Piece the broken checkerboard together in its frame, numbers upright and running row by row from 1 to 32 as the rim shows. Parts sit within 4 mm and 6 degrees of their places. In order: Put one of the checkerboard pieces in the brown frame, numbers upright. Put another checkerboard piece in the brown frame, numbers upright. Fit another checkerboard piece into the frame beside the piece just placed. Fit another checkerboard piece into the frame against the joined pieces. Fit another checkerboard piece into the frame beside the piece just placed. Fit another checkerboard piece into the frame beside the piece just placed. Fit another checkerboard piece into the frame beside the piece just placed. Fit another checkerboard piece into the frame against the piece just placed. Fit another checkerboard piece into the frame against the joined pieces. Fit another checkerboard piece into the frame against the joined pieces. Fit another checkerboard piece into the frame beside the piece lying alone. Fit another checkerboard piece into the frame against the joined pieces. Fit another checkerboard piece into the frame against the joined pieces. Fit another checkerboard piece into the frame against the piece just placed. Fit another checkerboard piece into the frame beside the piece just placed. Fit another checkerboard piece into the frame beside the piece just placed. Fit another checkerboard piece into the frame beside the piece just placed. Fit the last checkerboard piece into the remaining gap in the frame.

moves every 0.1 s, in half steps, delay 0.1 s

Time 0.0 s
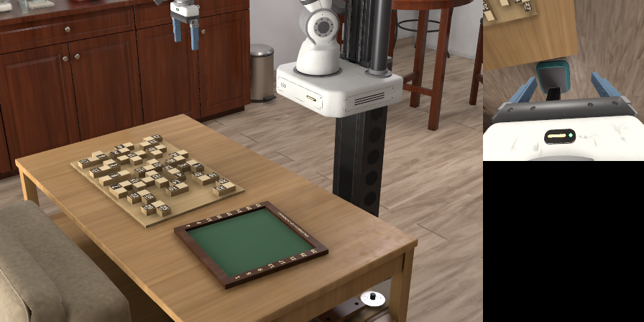C526 R454646768500600500449500586110e532538778

hold
B500500502
B500500506
B500500514
B500500524
R502500499 B500500534
B500501544
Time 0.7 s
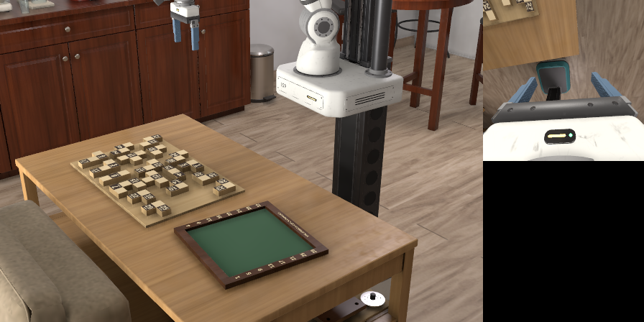C526 R454646766500600500447500585110e532538777

R501500497 B500501554
B501501563
B500501570
B500502577
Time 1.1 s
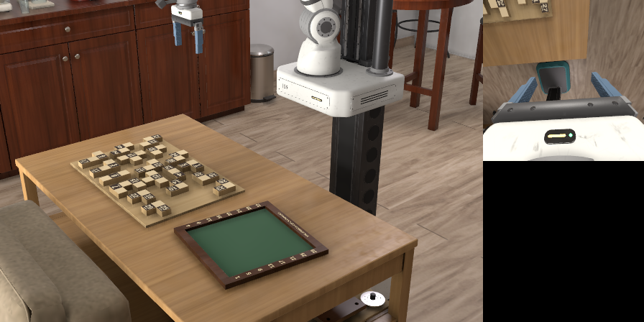C526 R457646754500600500439500580110e533538773

B500503584
R501500497 B501504592
B501504602
B501504609
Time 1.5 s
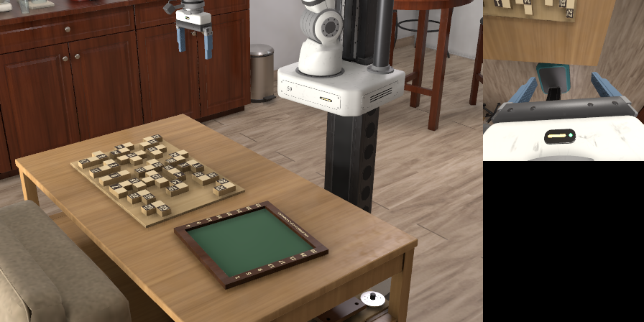C526 R463646737500600500428500569110e536538767

B501506611
R500500500500498500500 B500507615
B501508619
R502500499 B500509623
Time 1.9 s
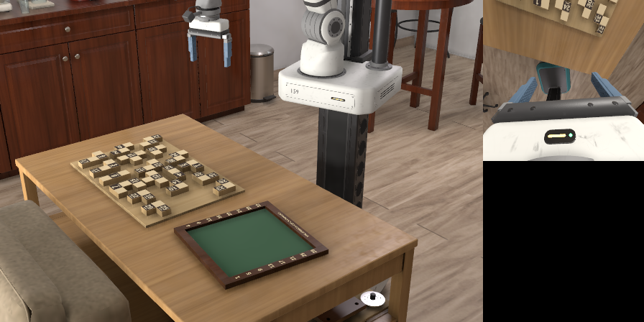C526 R477646714500600500414500551110e541538760

B501511627
B502513628
R502500496 B504515626
B501512626
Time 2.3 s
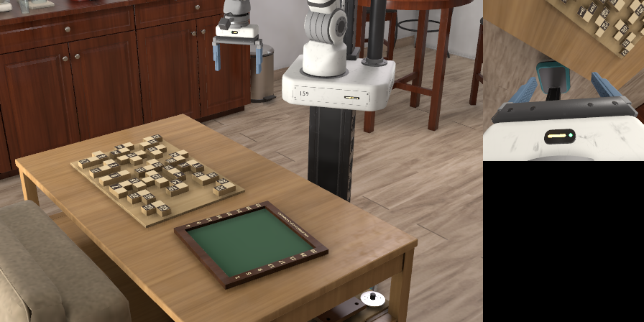C526 R498645692500600500404500528110e549538752

B503514627
B508521608
B505516594
R491500504 B502512589
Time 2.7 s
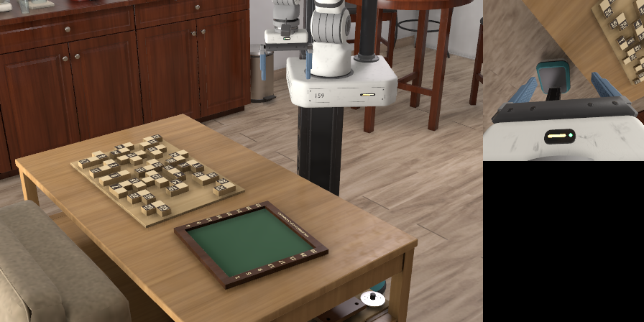C526 R533646673499600500400499497110e561538746

B503518585
B501520582
B498517583
B498520585
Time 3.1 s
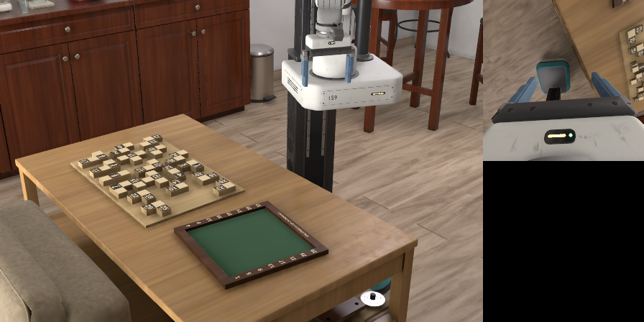C526 R557646664499600500403499476110e569538743

B499524574
B497522571
B497522572
B501528555
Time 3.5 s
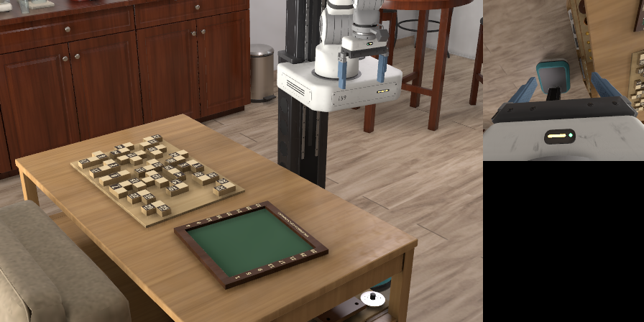C526 R580646663499600500410499457110e577538742

R514504496 B499527539
R496502498500502500500 B497525534
B496526532
B496528526
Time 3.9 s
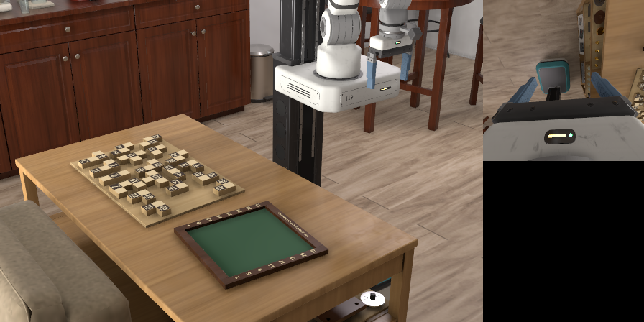C526 R594646663500600500415500447110e583538742

B495528524
B497528519
B502529512
B512529507
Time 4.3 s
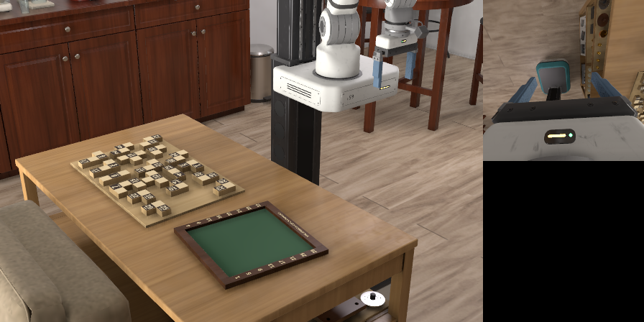C526 R599646665500600499417500444110e584538742

B524528498
R498502497 B534527487
B538526484
B537525482
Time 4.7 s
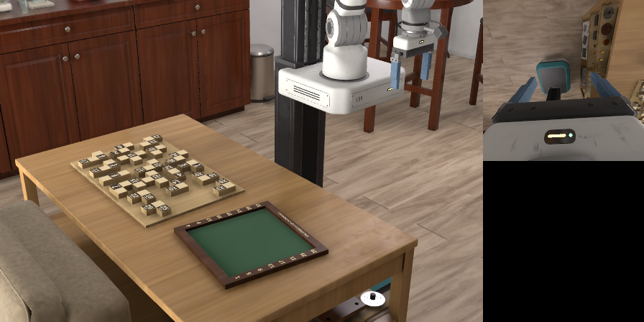C526 R610646659500600499420500440110e592538736

B530525482
B520525481
hold
hold
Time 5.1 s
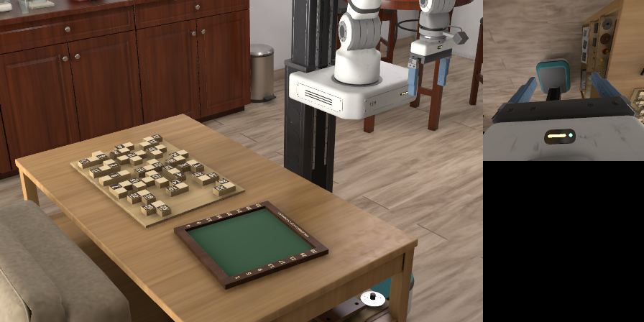C526 R618646649500600500420500440110e599538726

hold
hold
hold
hold
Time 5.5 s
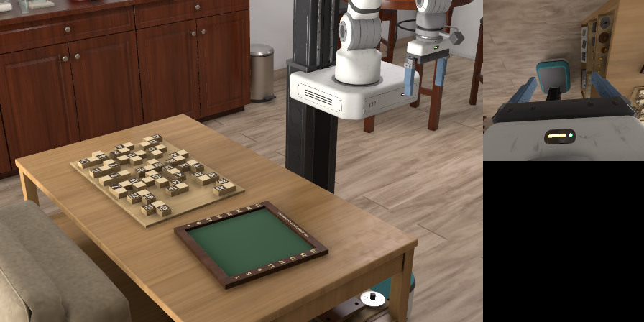C526 R615646648500600500419500442110e599538726

hold
hold
hold
B502500498
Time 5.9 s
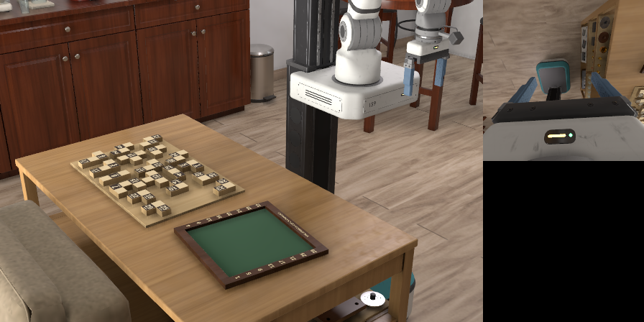C526 R615646649500600499418500442110e599538726

B508500488
B518500473
R501502497 B529499455
R500502496 B538497431
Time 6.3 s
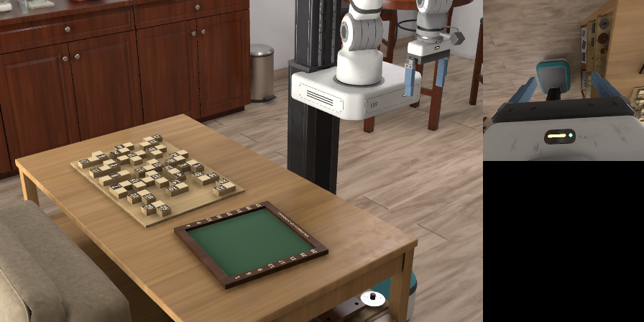C526 R615646646500600499418500443110e600538723

B543496414
B546494405
R498500501 B545492406
B541492414
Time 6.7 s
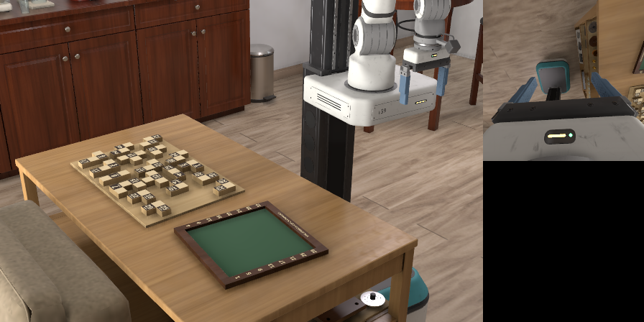C526 R607646629500600499411499454110e603538708

B532492428
B521489455
R500498500 B510486489
B502485500
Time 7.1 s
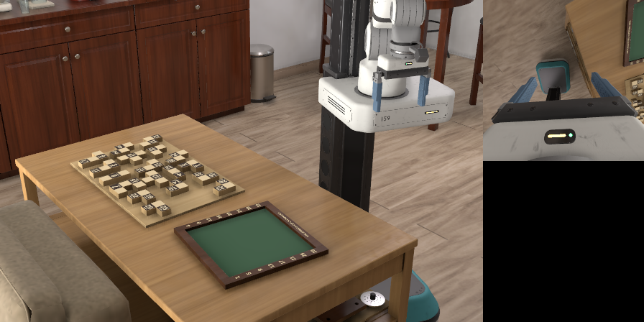C526 R591646617500600500404500472110e601538695

R503496505 B500484492
B501485478
R499502498 B503485460
B504485444
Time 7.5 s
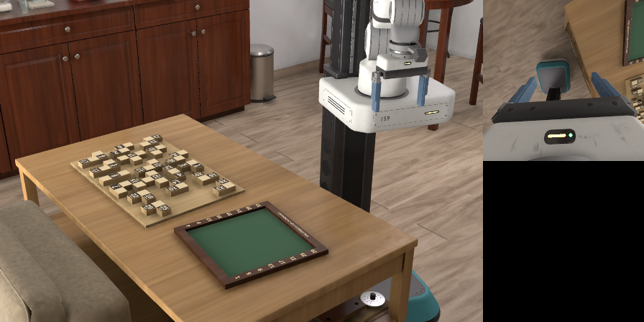C526 R590646617500600500404499473110e601538695

B505484431
R498500501 B505484420
B506483411
R497500499 B506483403
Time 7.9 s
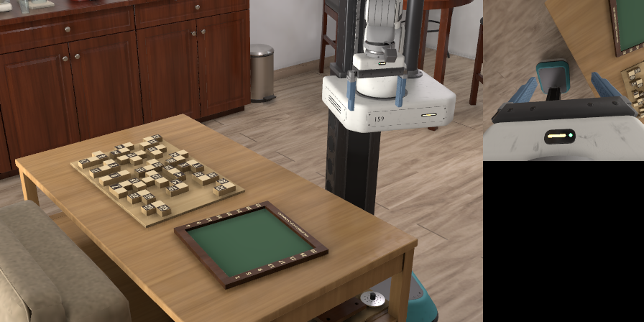C526 R575646619500600500401499486110e596538695

B507482395
R497500499500502500500 B506481391
B505481388
B506479387
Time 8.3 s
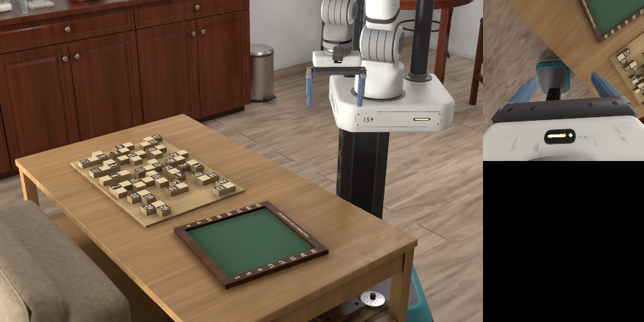C526 R550646625500600500400500508110e588538695

B507477391
B505478398
B503480402
B504475409
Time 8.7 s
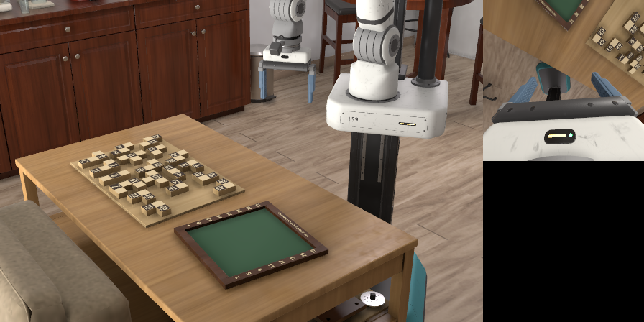C526 R523647640500600500406500534110e578538698

B505472423
B501476432
R517492504 B501475434
B502470455
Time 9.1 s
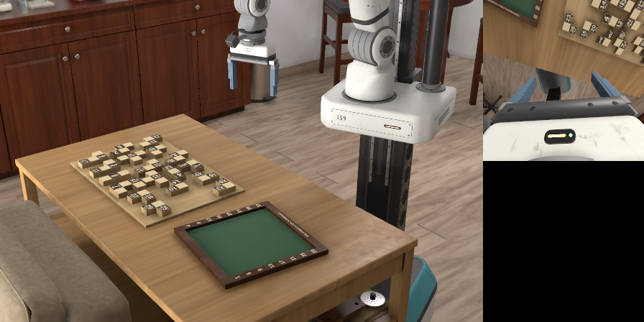C526 R504646658500600500416500555110e570538702

R488508496 B500471465
R506498498500498500500 B499471467
B498469480
B498468490
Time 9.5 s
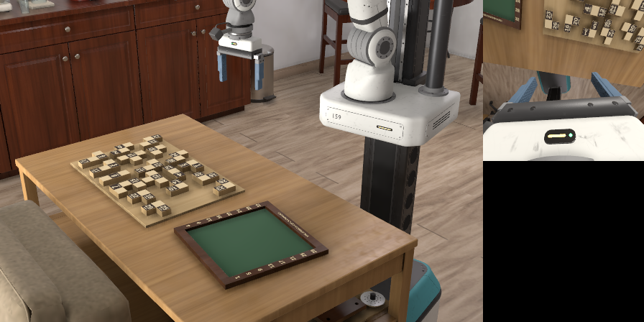C526 R497645667499600500422499563110e566538704

B503468486
R502498499 B514468476
B526467469
B534469462
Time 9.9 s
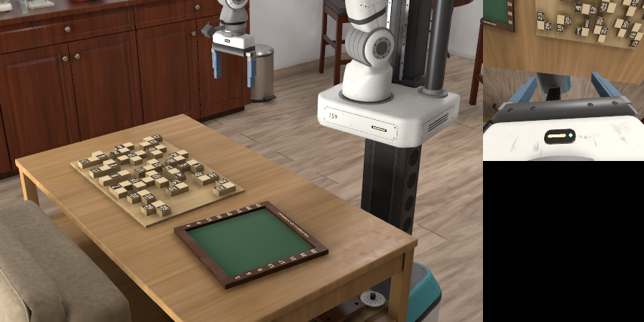C526 R490645672499600500426500568110e562538704

B538470454
B539469449
B535468451
R497502502 B524469459
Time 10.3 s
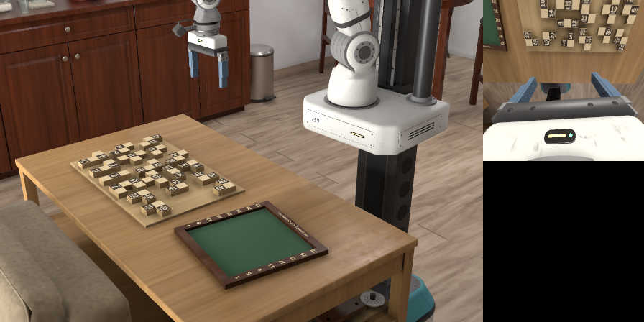C526 R472645674499600500435500576110e547538697

B512468479
R506496501
hold
hold
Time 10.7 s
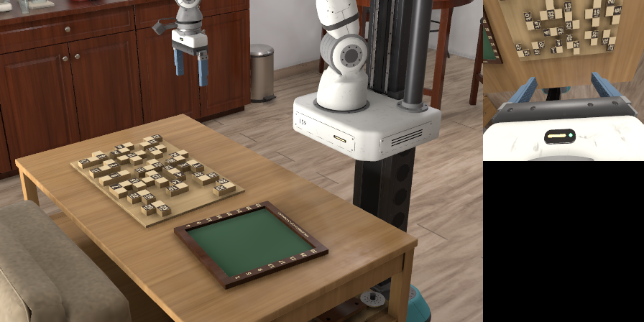C526 R463646678500600500442500581110e541538694

R502500499
hold
hold
hold
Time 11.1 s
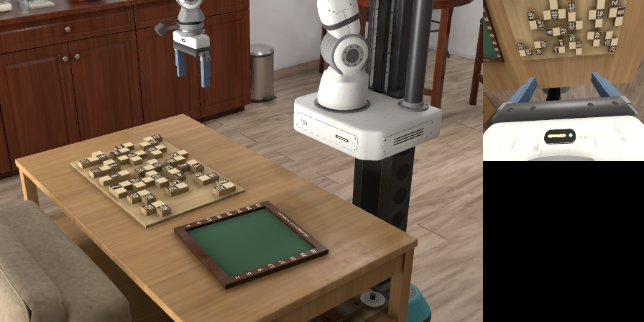C526 R464646677500600500441500580110e541538694

hold
R500500500500500500460 B500500500
R499506498500500500460
R498514497500500500460
R496534493
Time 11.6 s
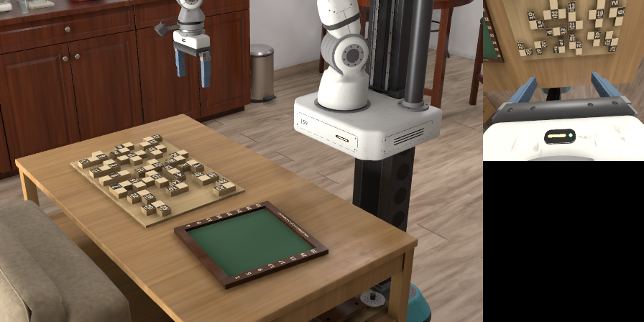C526 R464646677500600500441500580110e541538694

R492554491500500500460
R488574489500500500460
R486584485500500500460
R487588484500502500462
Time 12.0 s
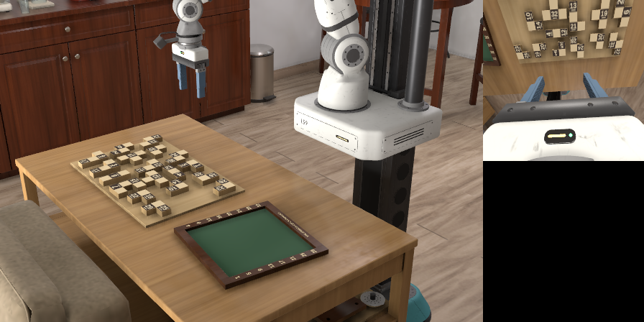C526 R463656675500600500441500580073e534541692

R487588484
R486588485
R486588485
R487588484
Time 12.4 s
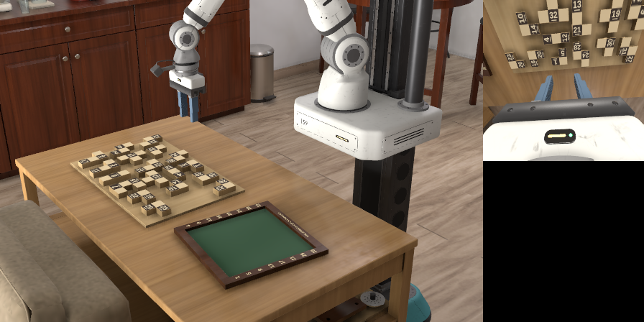C526 R460674672500600500441500581037e521547688

R487586484
R489580486
R490568488
R495548492
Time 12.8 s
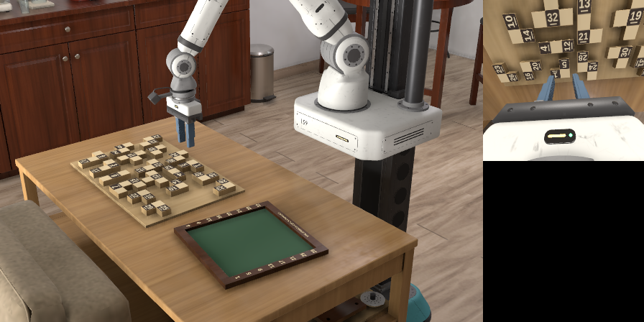C526 R457691669500600500441500581035e509557683

R497526495
R497510499
hold
hold
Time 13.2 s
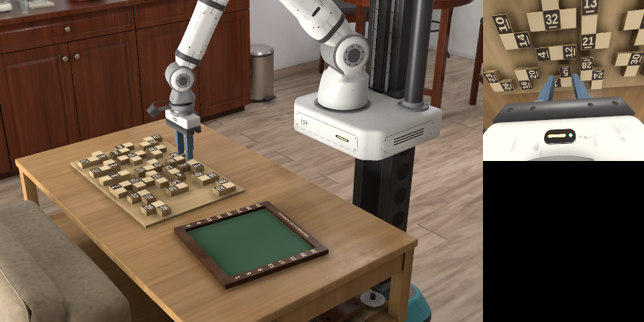C526 R456698668500600500441500581035e504561681

hold
R497502502
R492508503
R492512503
R496516500
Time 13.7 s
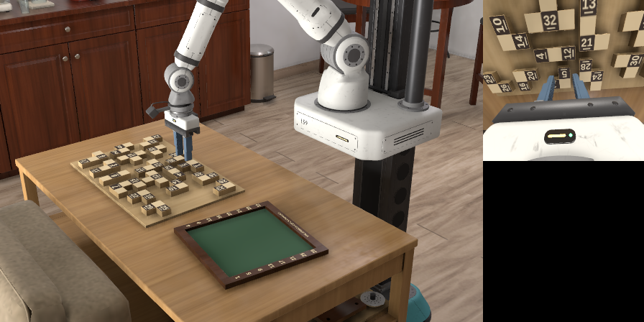C526 R455700668500600500441500581035e504562681

R500520500
R501526502
R500526500
R500522500
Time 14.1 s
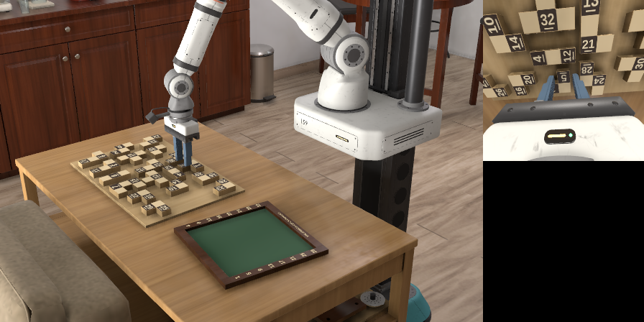C526 R455704668500600500441500581035e501565681

R500514500
R500508500500500500482
hold
hold
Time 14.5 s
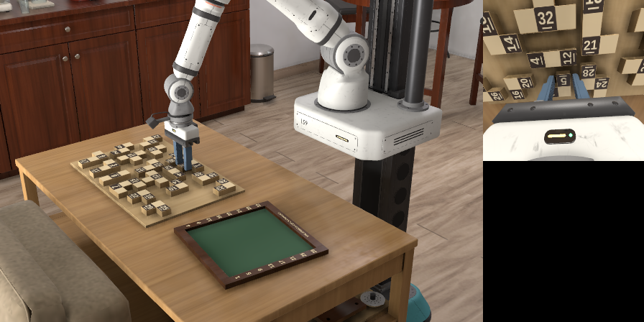C526 R455707668500600500441500581034e499567680

hold
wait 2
R500498500
R500492500
R501484502
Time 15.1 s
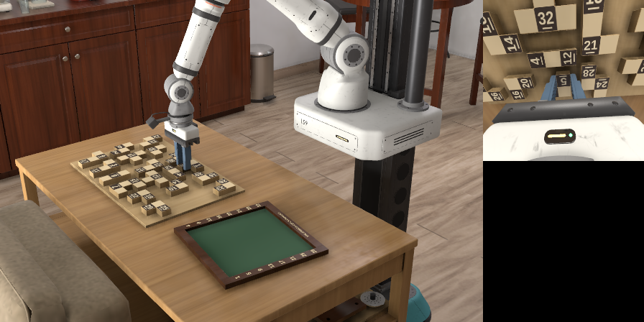C526 R455707668500600500441500581026e499567680

R501474502
R502468499
R502466492500496500500
R507466481500488500500
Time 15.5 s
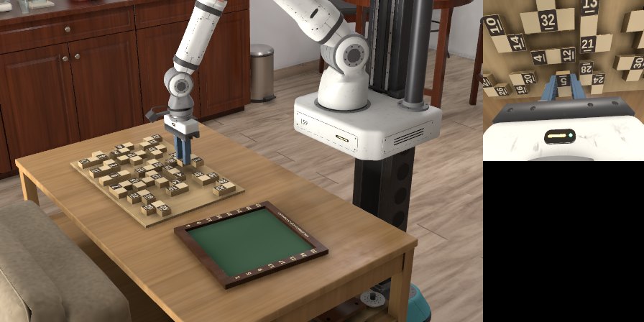C526 R455701668500600500441500581026e502564681

R515474457500470500500
R524480430500450500500
R532490406500434500500
R536494393499426498500
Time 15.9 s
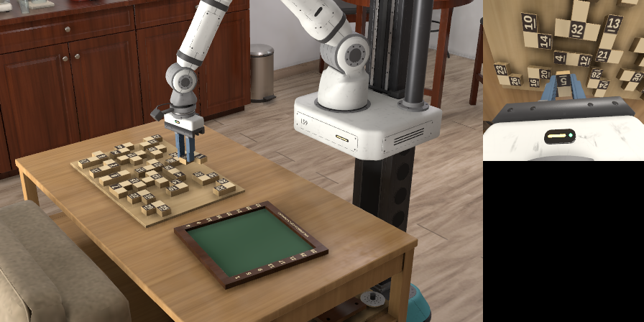C526 R458696658500600500423500564026e506561677

R539498387499422498500
R538498385499420498500
R538500385500420500500
R539500387498422501500
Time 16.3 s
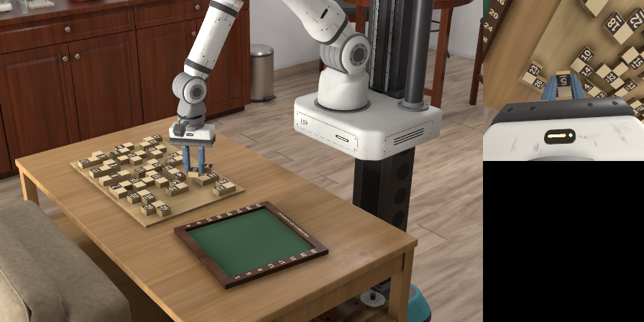C526 R466696635500600500401500514026e511562665

R539500387497422499500
R538500385497420499500
R538500385499420498500
R538498385500420500500
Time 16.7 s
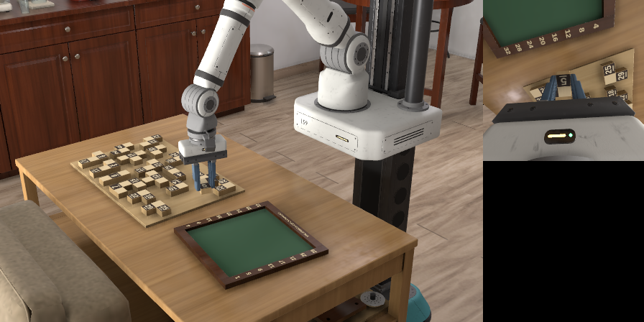C526 R473696612500600500409500459026e516565653

R539498387500422500500
R539500387497422499500
R539500387497420499500
R537500388497420499500
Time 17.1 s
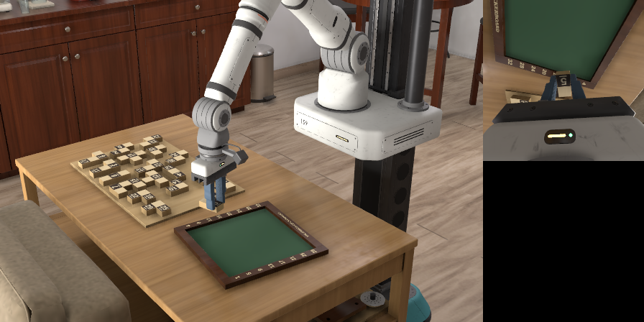C526 R481696589500600500443500418026e521571641

R539500387498420501500
R539502387498422501500
R538506385500420500500
R537510388499422498500
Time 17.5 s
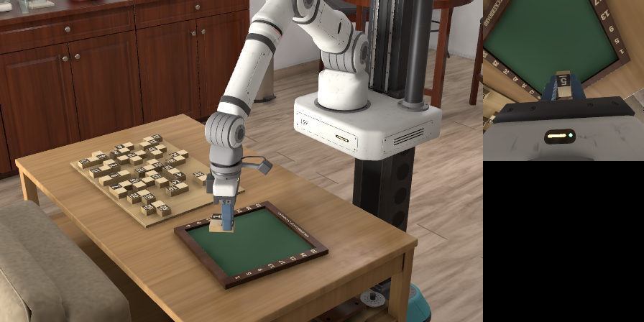C526 R488696566500600500496500400026e527579629

R534512397499430498500
R528512415497440499500
R520510442498458501500
R511508469498476501500
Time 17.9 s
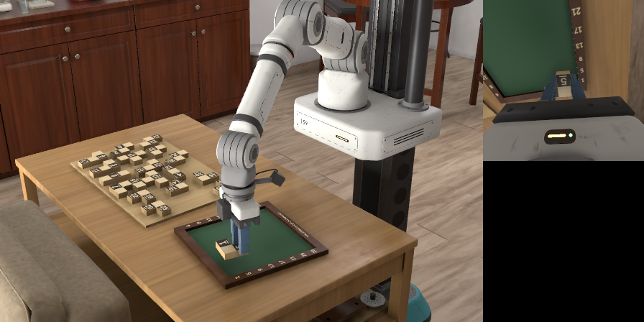C526 R495699546500600501542500409026e530593619

R504504488
hold
hold
R500498500
hold
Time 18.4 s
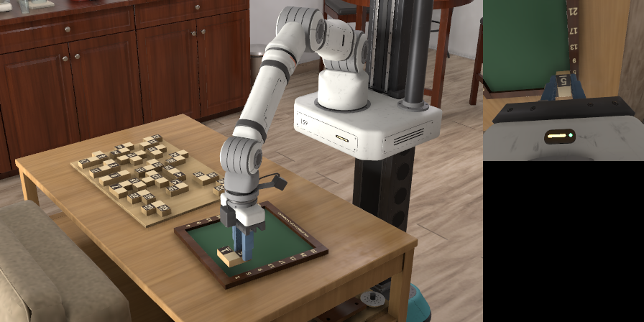C526 R495700543500600500547500412026e531596617

R500506500
R501520502
R501526502
R500522500
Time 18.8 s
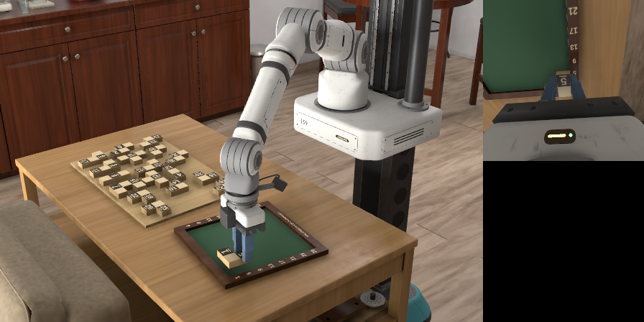C526 R495701543500600500547500412026e531597617

R499516498
R499512498
R499510498
R499510498
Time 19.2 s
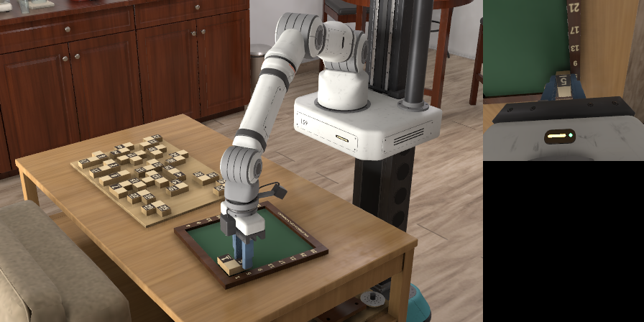C526 R495705543500600500547500412026e531600616

R499508498
R500508500
R500504500
hold
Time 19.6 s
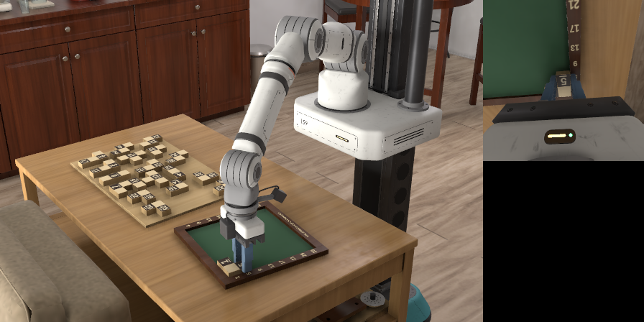C526 R495707543500600500547500412026e530601615

R500500500500500500510
R500500500500500500507
hold
hold
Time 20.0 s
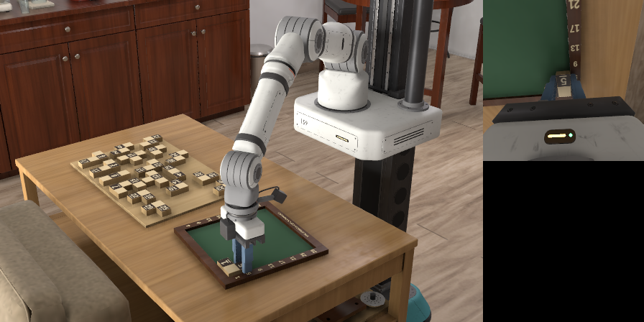C526 R495707543500600500547500412029e530602615

R500498500
R500492500
R500484500
R501478502
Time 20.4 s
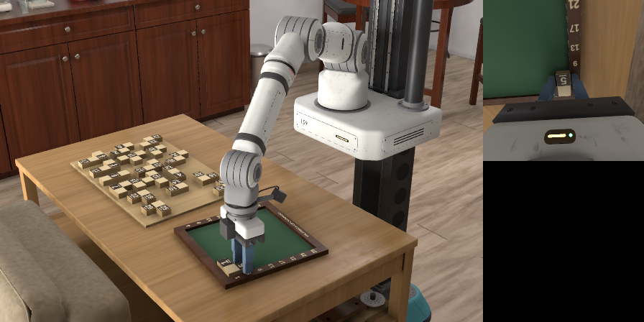C526 R495706543500600500547500412033e530602615

R499474506
R496470512500504500500
R486470530500512500503
R476476558500520500500
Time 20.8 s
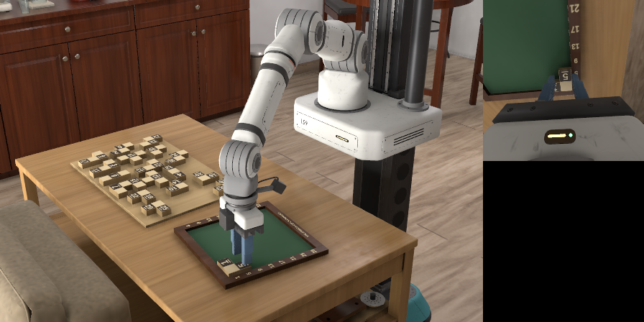C526 R495701544500600500546500411033e531598617

R464484585500530500500
R458490604500536500500
R454496613500540500500
R452498617502542499500
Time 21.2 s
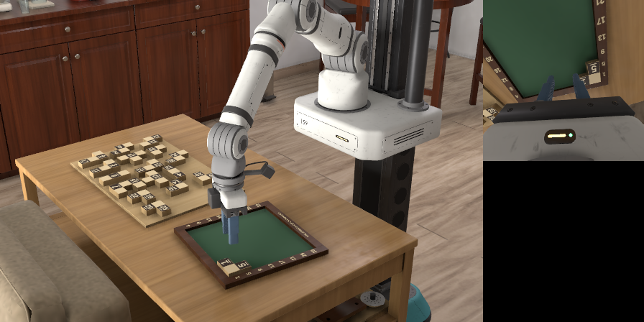C526 R487698562500600500526500403036e527586625

R453500619502544499500
R453500619503542501500
R452498617501542502500
R452498617500542500500
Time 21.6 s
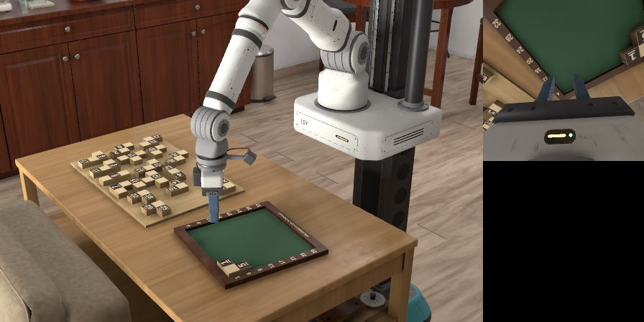C526 R478698586500600500496500400036e521576636

R452500617500542500500
R452500617502540499500
R453498616503540501500
R453500616503542501500
